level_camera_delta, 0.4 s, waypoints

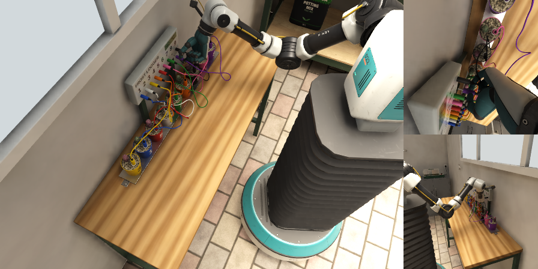R -88 871 830, -74 28 -61, 20 96 19, 1, tips 17 35 106, 20 56 108, 7 46 62, -10 43 55, -22 42 51. Base. Camera 1064, -1 86 51, 100 1 0

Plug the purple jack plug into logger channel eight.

R493500505500499500499t501510495i500491494m500499500r500500500l501500500 B500500500
